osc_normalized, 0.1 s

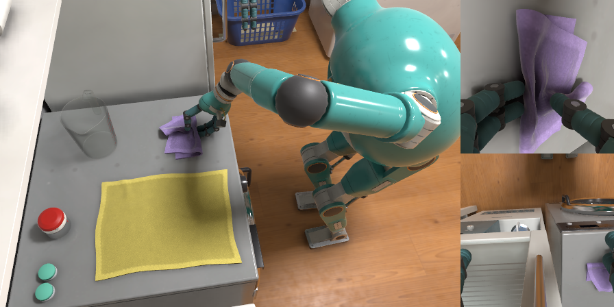R 391 -200 1101, 0 0 -100, 0 100 0, 126, tips 0 -75 146, 12 74 147, -12 74 147. L 571 28 879, 57 2 -82, 82 1 57, 24, tips 0 21 145, 12 -20 147, -12 -20 147. Camera 561 699 1725, -8 -56 -83, -99 15 -1

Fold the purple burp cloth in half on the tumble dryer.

[0.000, 0.000, 0.000, 0.000, 0.000, 0.000, -1.00, 0.000, 0.000, 0.000, 0.000, 0.000, 0.000, 0.000, 0.000, 0.000, -0.026, -0.002, 0.025, 0.000, 0.000, 0.000, 0.52, 0.000, 0.000, 0.000, 0.000, 0.000, 0.000, 0.000, 0.000, 0.000]
